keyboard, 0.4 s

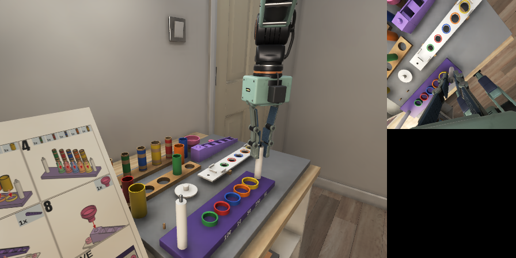R 168 226 509, -1 100 -1, 95 1 30, 17. Base. Camera 345, 0 32 95, 100 1 0

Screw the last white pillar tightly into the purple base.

> e7 z15
